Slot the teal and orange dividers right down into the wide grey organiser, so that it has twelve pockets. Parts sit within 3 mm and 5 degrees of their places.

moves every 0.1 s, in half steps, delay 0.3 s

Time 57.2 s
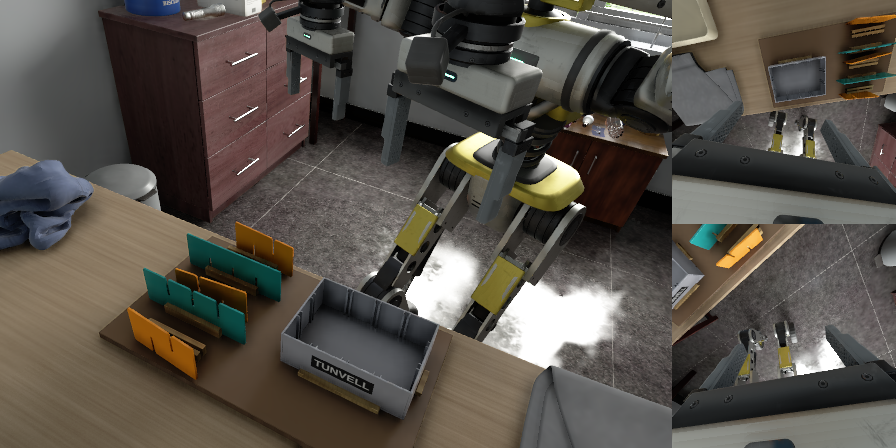C538 R498581440500600500434500575110e478537508 L529560347500600500434500575110e600516355

hold
B501500504
B505500516
B510500532
R501500496 L501502496 B515501546
B518501557
L502500498 B520501565
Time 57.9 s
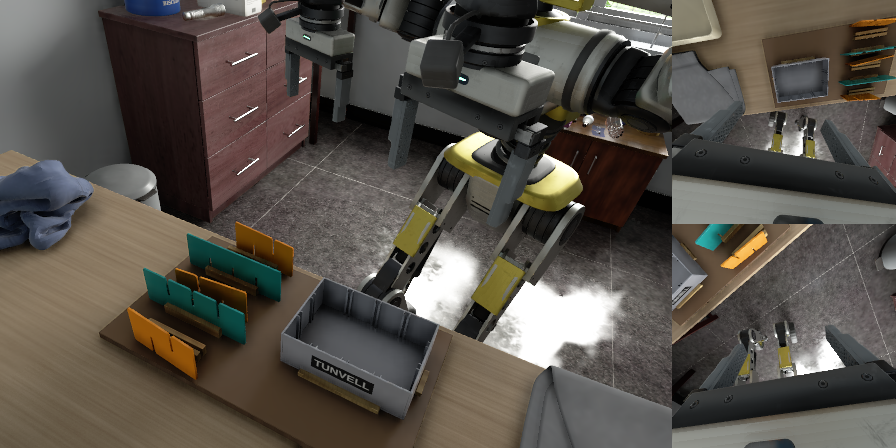C538 R498581434500600500430500572110e474537501 L534559343500600500430500572110e604516354

L502500500 B521501569
B521501569
B520501564
R500500500 B518501556
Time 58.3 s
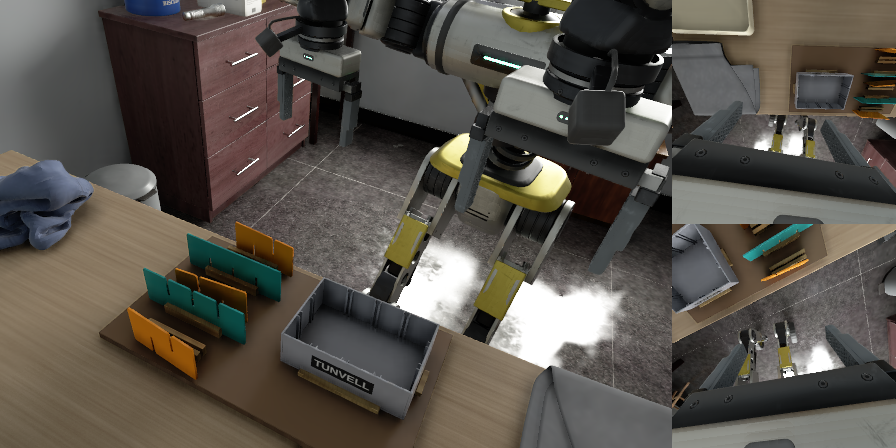C538 R500581409500600500418500557110e464537470 L553560327500600500418500557110e620516351

B514501545
B510501532
R500500502 B505500516
R498500504 L496498501
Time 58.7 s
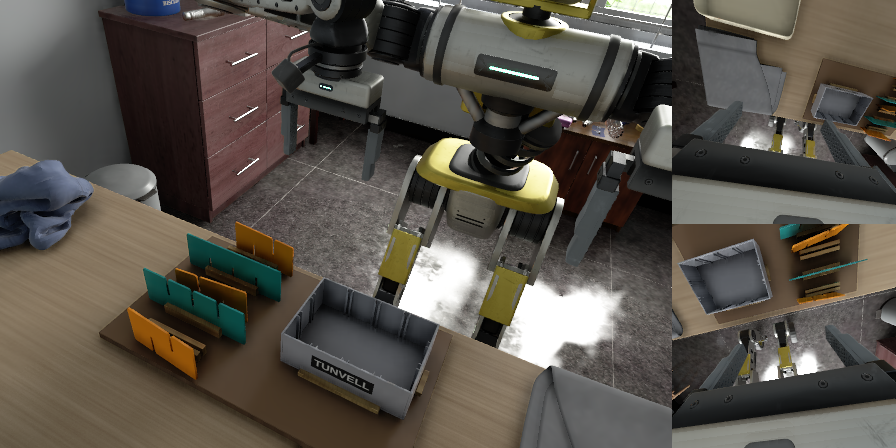C538 R505581389500600500410500543110e460537447 L570560316500600500410500543110e631516351

R498500504
hold
L502502498
hold
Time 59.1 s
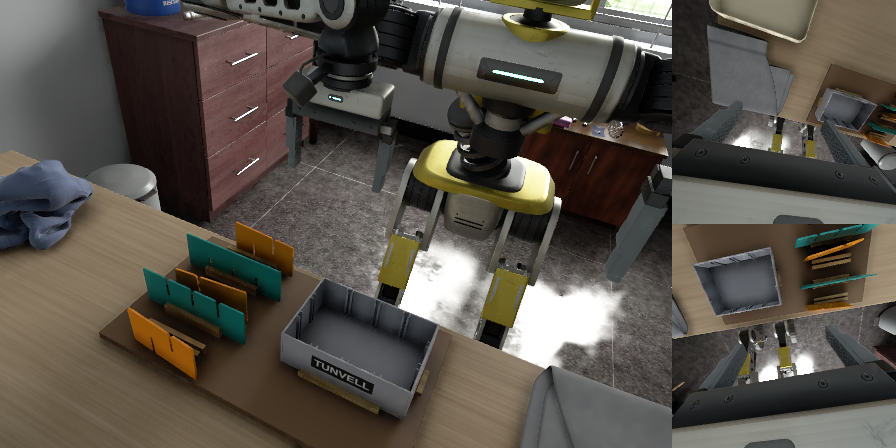C538 R506581384500600500408500539110e459537437 L575559314500600500408500539110e635516351

hold
R498500500500502500460
R494500497500512500460
R487500494500526500460
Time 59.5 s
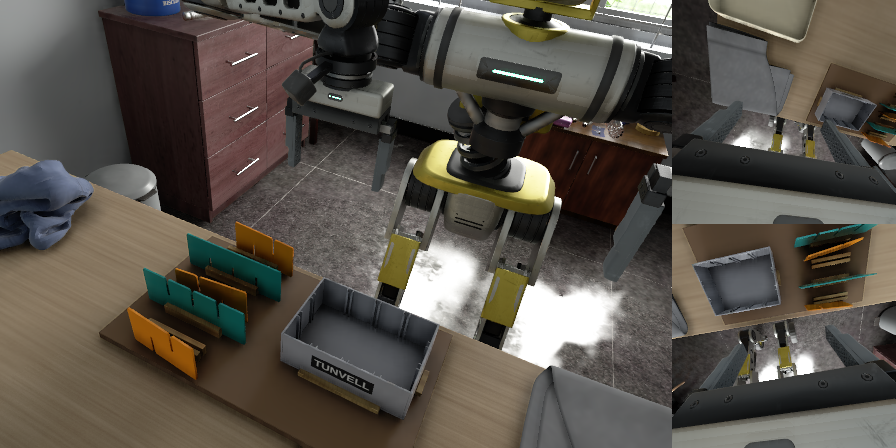C538 R506581384500600500408500539110e459537437 L575560314500600500408500539110e636516351

R469502490500542500460
R452504484500554500464
R438512478500560500500
R431524475500560500500
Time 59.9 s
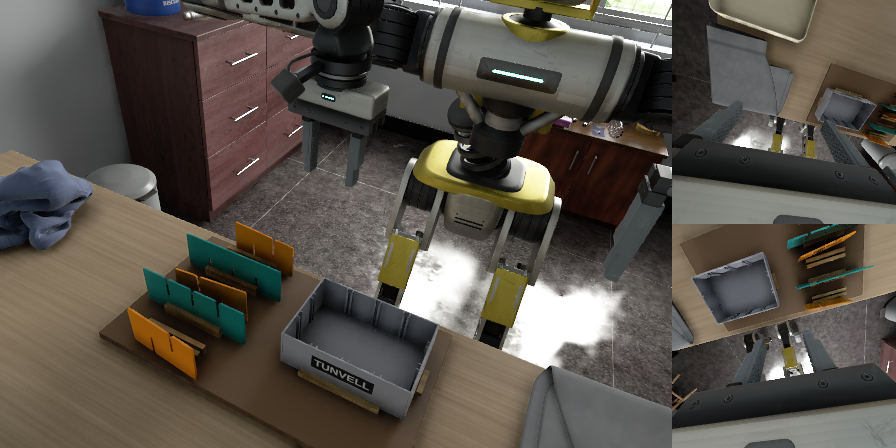C538 R504581383500600500414500551037e459537437 L575560314500600500408500539110e636516351

R427538474500560500500
R427552474500560500500e494516511
R427564474500560502500
R427570474498560502500
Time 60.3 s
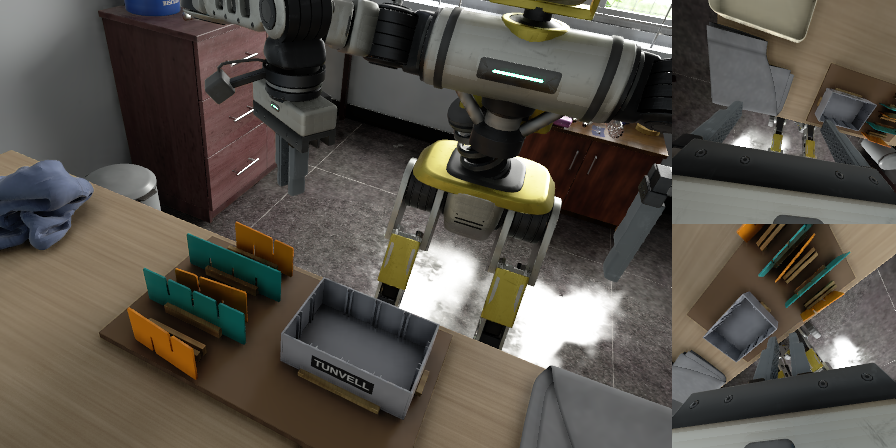C538 R488586377501600500451500587016e457541441 L575560314500600500408500539110e636516351

R427576474498560500500
R429576475500560500500
R437570476500560502500
R448562479500558502500
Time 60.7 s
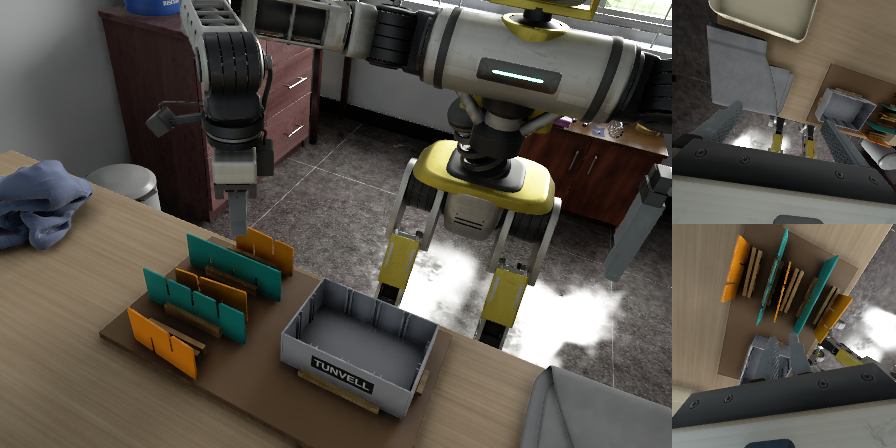C538 R474599372500600500490500599016e456544442 L575560314500600500408500539110e636517351

R465550487498546500500
R481538493498532500500
R492524497500516502500
R498512498
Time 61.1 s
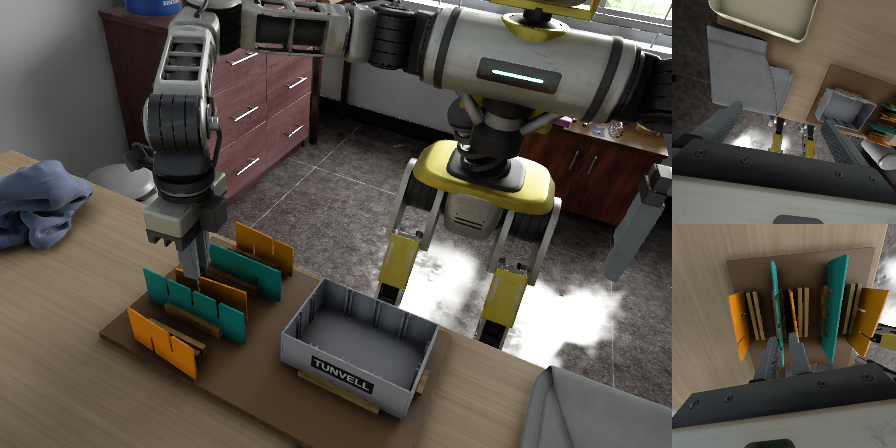C538 R461614368500600501534499594016e456550439 L575560314500600500408500539110e636516351

R500504498500500500500
R500500500
hold
hold
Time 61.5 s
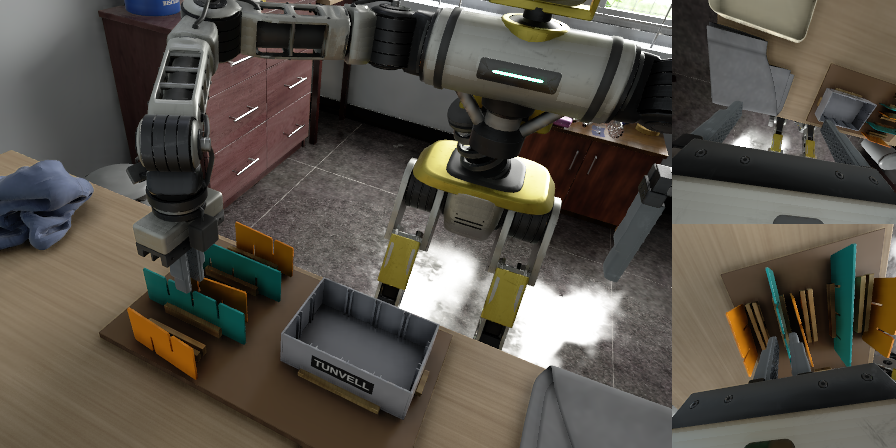C538 R459619367500600500544500590016e456552438 L575560314500600500408500539110e636516351

hold
R502506500
R502516500
R502524500e501504496
R500530498e503502494
R500530498
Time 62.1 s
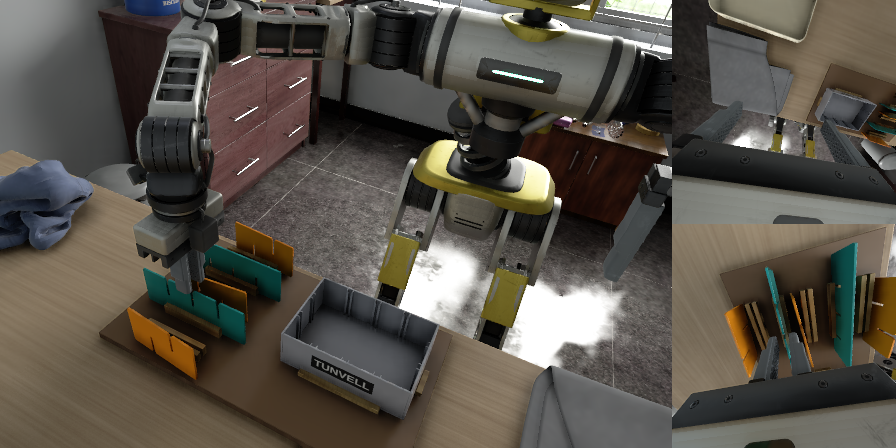C538 R459620367500600500544500590016e456553438 L575560314500600500408500539110e636516351

R500526500
R500518500
R500512500
hold
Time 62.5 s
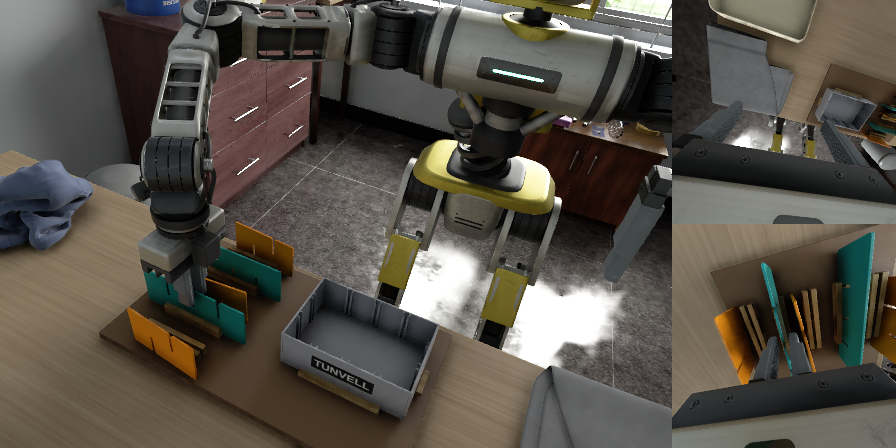C538 R459627367500600500544500590016e457554437 L575560314500600500408500539110e636516351

hold
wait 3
R500500500500500500484
hold
hold
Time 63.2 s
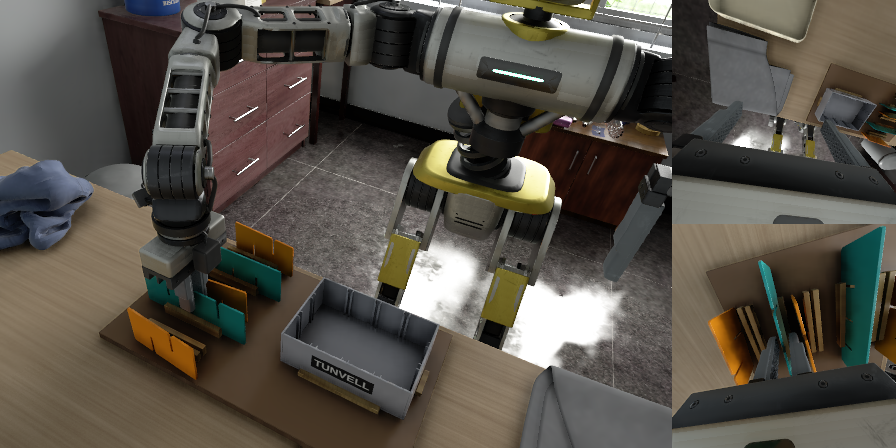C538 R459628367500600500544500590016e457555436 L575560314500600500408500539110e636516351

hold
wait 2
R500492500
R500476500
R502450500
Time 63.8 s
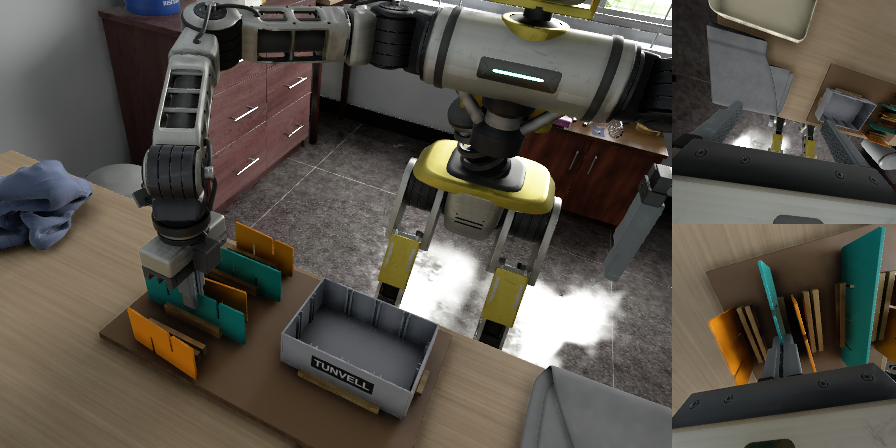C538 R459628367500600500544500590002e457555436 L575560314500600500408500539110e636516351

R504422499
R516412498
R539422497
R564444492
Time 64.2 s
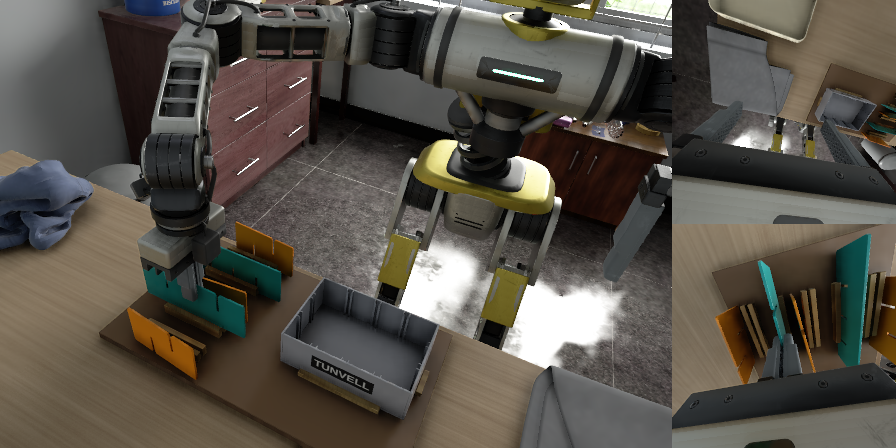C538 R459623367500600500544500590002e456553437 L575560314500600500408500539110e636516351

R586474489
R596494488e512486469
R601500487
R601500487
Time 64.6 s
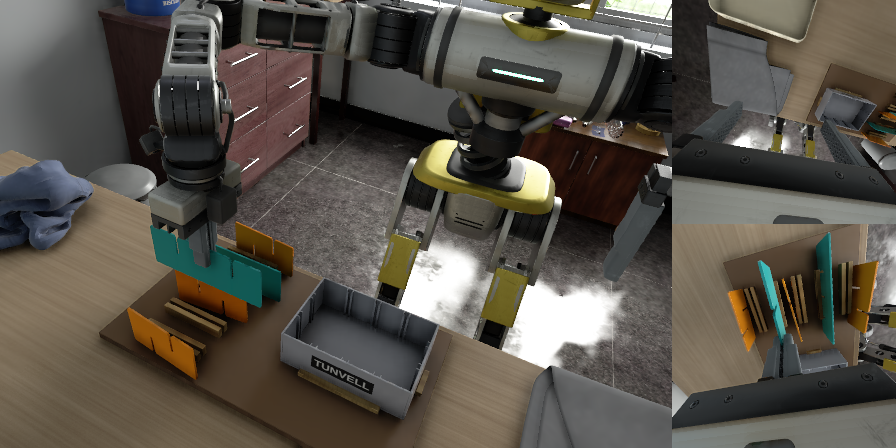C538 R468606366500600500544500590002e457547437 L575560314500600500408500539110e636516351

R602500489
R602500489
R601500487
R596502488
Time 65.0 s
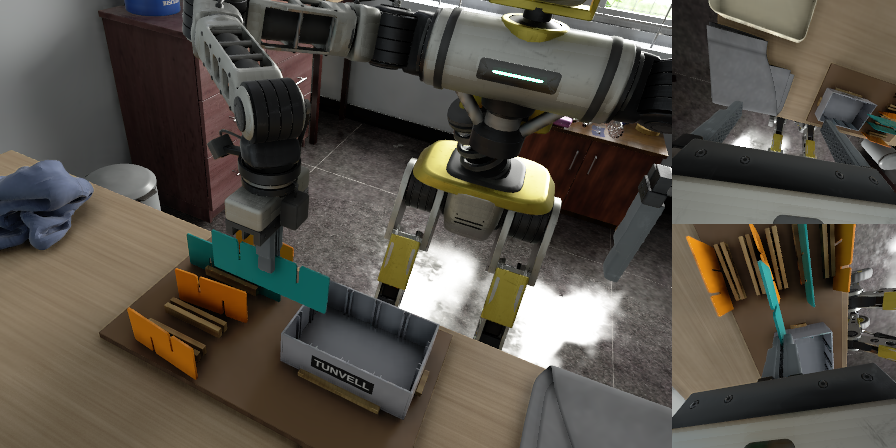C538 R492605363499600500544500590002e462545426 L575560314500600500408500539110e635517351

R588502489e537490448
R568502493
R541506495
R521510497
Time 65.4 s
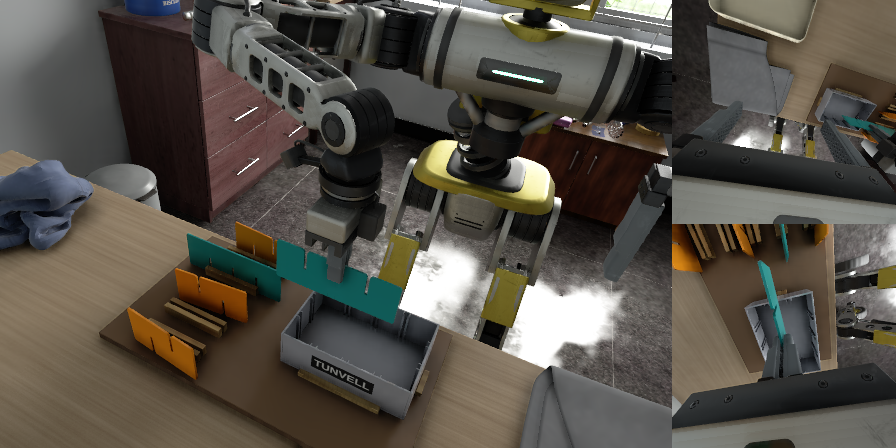C538 R514605360500600500544500590002e469543414 L575560314500600500408500539110e636516351

R508508499
R500504500
R498502500
hold
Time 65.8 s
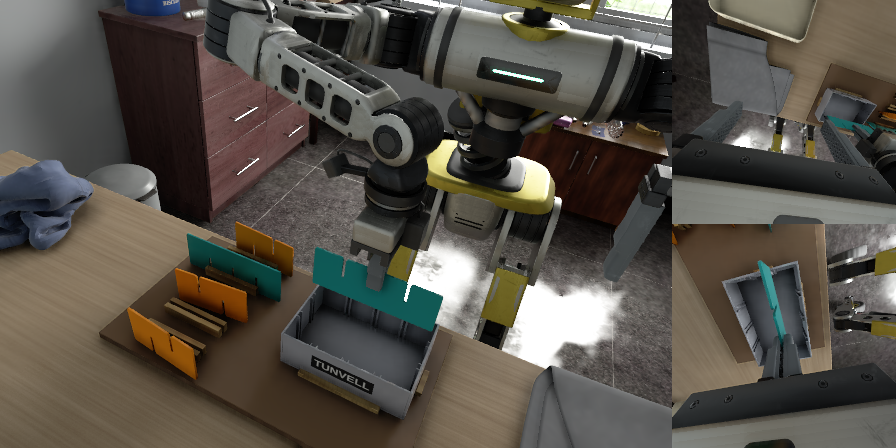C538 R522607360500600500544500590002e472543410 L575560314500600500408500539110e636516351

hold
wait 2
R500510500
R500520502
R500524502
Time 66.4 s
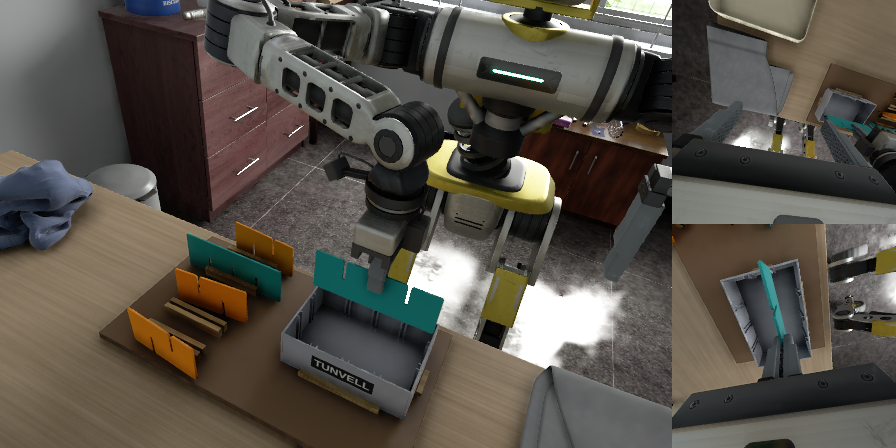C538 R523607359500600500544500590002e472544410 L575560314500600500408500539110e636516351

R500522500
R500518500
R500516500
R500516500
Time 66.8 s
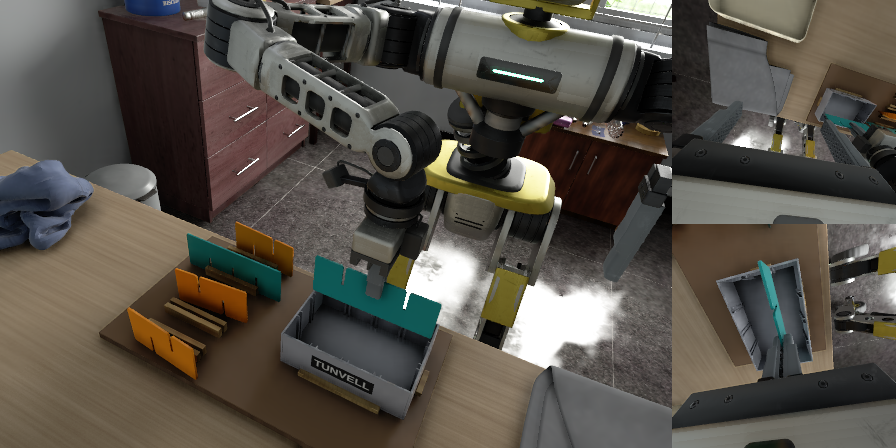C538 R522611360500600500544500590002e472546410 L575560314500600500408500539110e636516351

R500520500
R500524500
R500528500
R500534500
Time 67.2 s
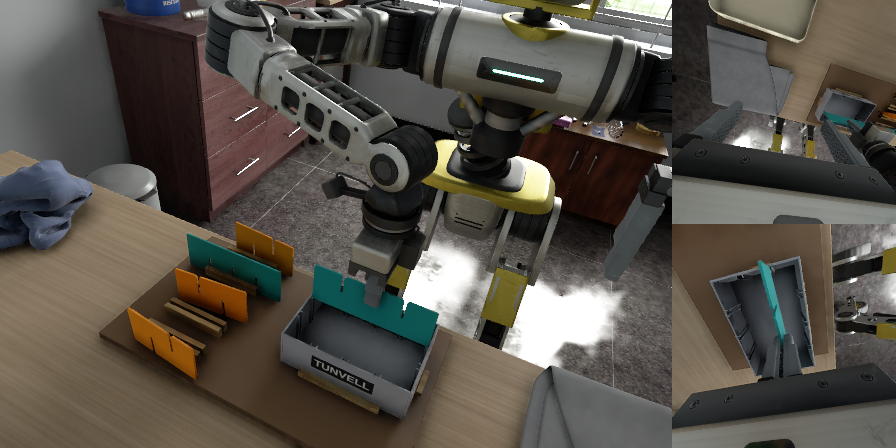C538 R522615360500600500544500590002e472547410 L575560314500600500408500539110e636516351

R500538500
R500536500
R500534500
R500530500
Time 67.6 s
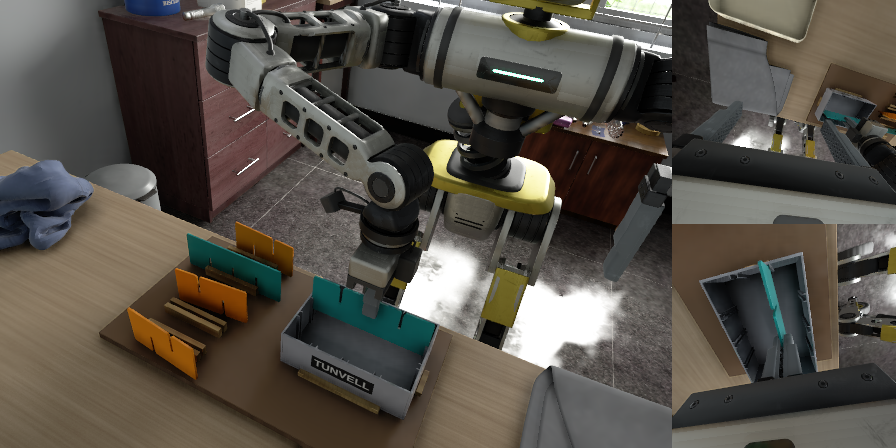C538 R523622360500600500544500590002e472552409 L575560314500600500408500539110e636516351

R500526500
R500524500
R500526500
R500518500
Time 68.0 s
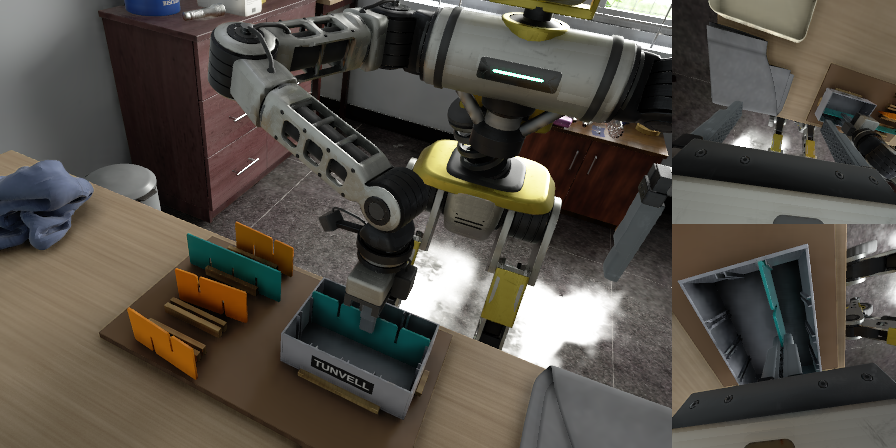C538 R522627360500600500544500590002e473554408 L575559314500600500408500539110e636516351

R500508502
R500506502
hold
hold
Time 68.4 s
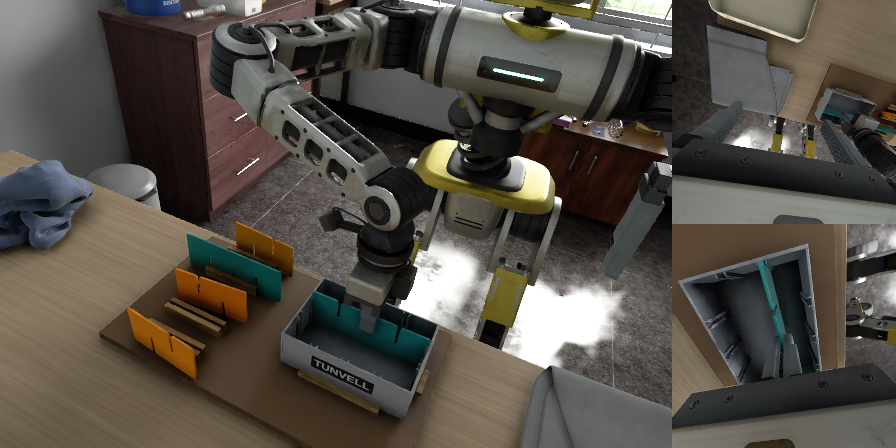C538 R522627360500600500544500590002e473554408 L575560314500600500408500539110e636516351

hold
R500506500500500500519
hold
hold
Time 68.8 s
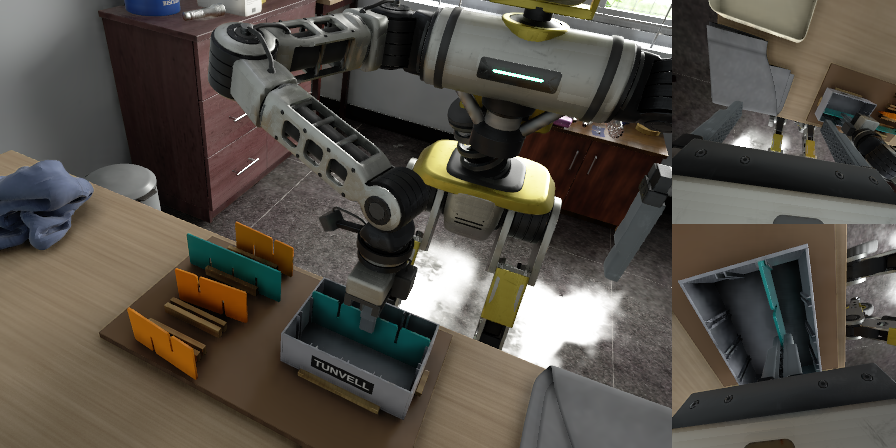C538 R522627360500600500544500590002e473554408 L575560314500600500408500539110e636516351

hold
hold
R500496500
R500488500
R498464504e493476509
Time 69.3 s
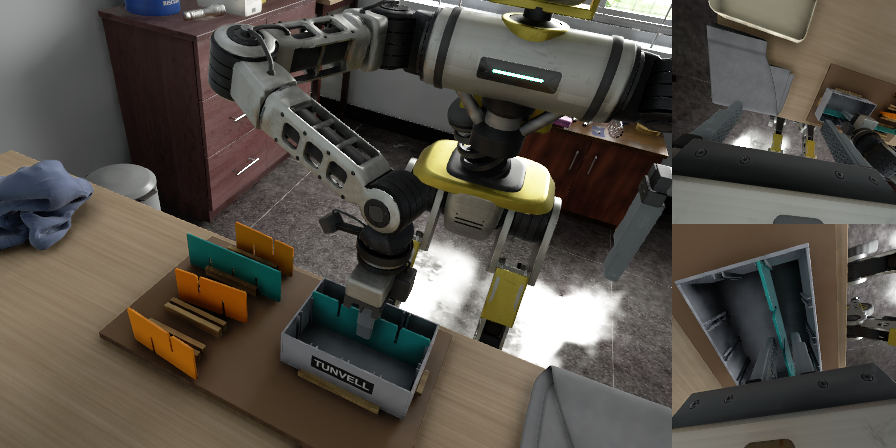C538 R522628360500600500544500590021e473554408 L575560314500600500408500539110e636516351

R491444511e488464517
R472446527
R452460544500502500500
R438480561
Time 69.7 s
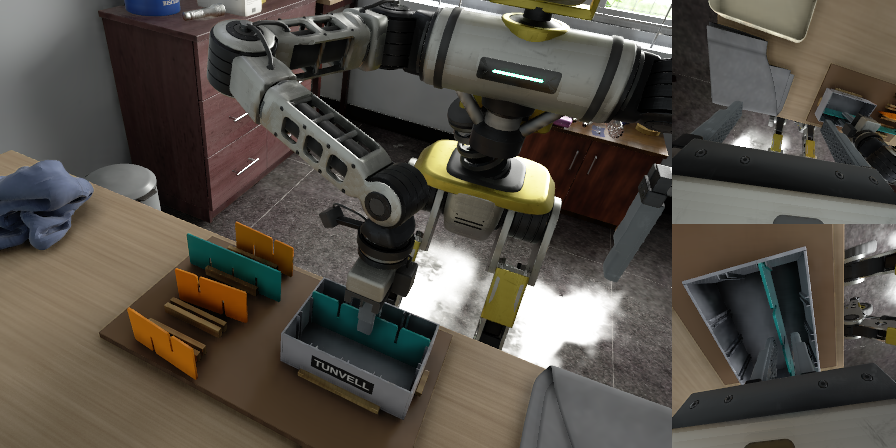C538 R522622360500600500544500590021e471550410 L575560314500600500408500539110e635517352

R428494571500504500500
R426500573502506500500
R426502573502506500500
R426502575
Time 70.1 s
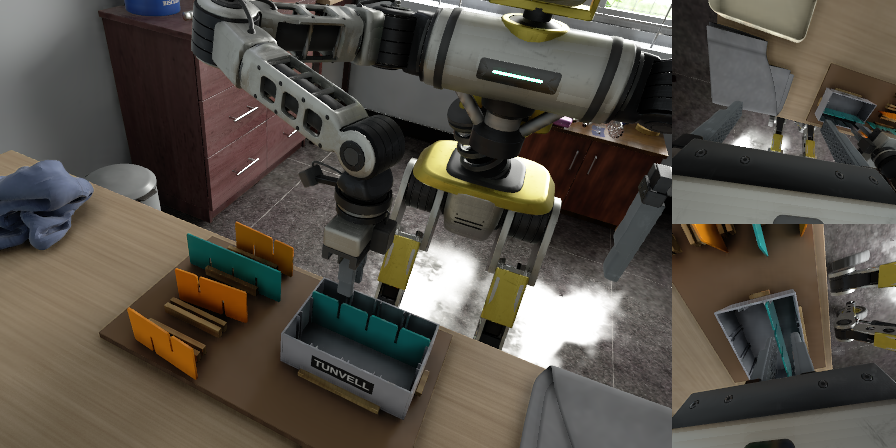C538 R511615371500600499545501589021e461547426 L575560314500600500408500539110e635517351

R426500575500504500500e480506610
R428500571e491506604
R433504564502504500500
R449510548
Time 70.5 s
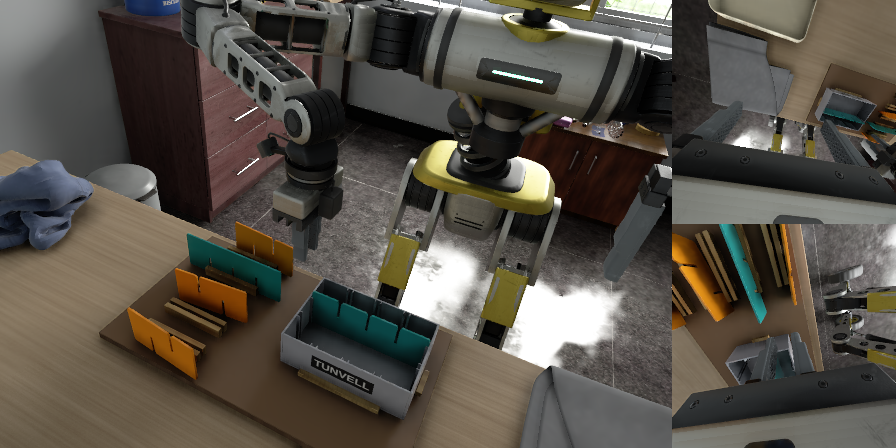C538 R494615388500600499548500588021e454549450 L575560314500600500408500539110e636517351

R470516530
R486516514
R496512503
hold
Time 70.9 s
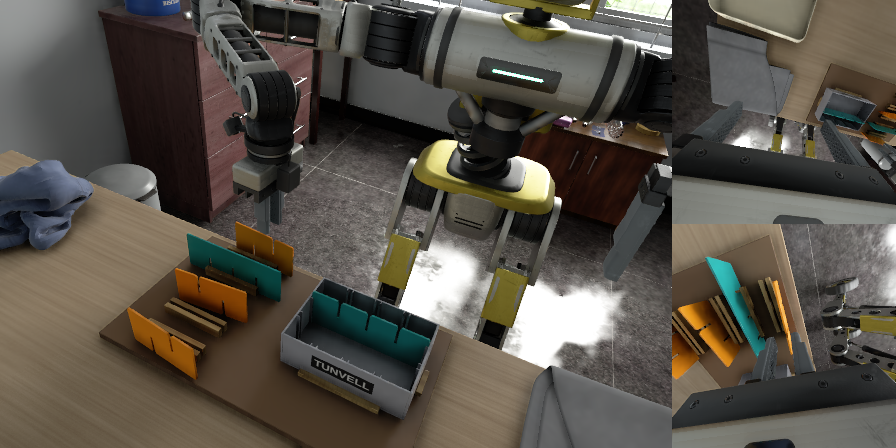C538 R482616399500600500550500587021e454552465 L575560314500600500408500539110e636516351

hold
hold
hold
hold
